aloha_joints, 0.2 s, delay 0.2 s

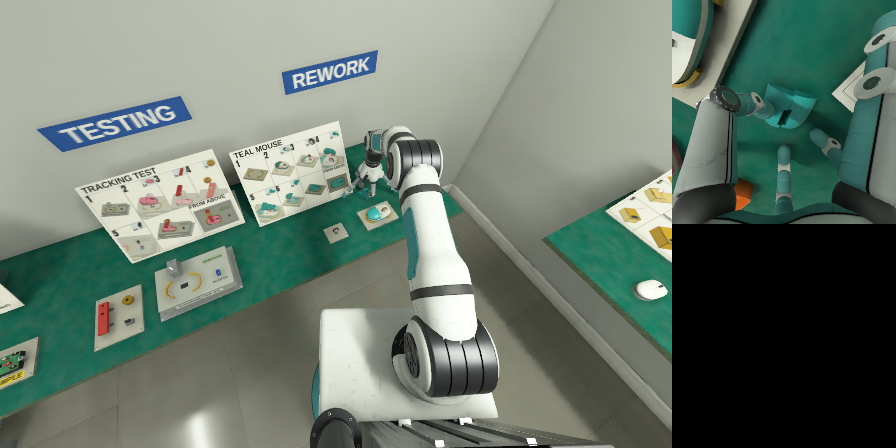R joints -2 70 57 0 53 -5, 748 28 19, -1 0 -100, 99 12 -1, 63, tips 0 -32 139, 113 -37 129, 26 35 146, -25 35 146, -110 -36 132. Torso joints 788. Base. Camera 11 185 871, 55 -1 -84, -2 -100 0
[-0.040, 1.228, 1.000, 0.003, 0.919, -0.079, 0.40, 0.000, -0.032, 0.139, 0.113, -0.037, 0.129, 0.026, 0.035, 0.146, -0.025, 0.035, 0.146, -0.110, -0.036, 0.132, 0.788, 0.000, 0.000, 0.000]

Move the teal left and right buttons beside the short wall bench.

[-0.041, 1.234, 1.022, 0.003, 0.888, -0.077, 0.48, 0.000, -0.051, 0.146, 0.112, -0.037, 0.130, 0.026, 0.035, 0.146, -0.025, 0.036, 0.146, -0.112, -0.037, 0.130, 0.787, 0.000, 0.000, 0.000]
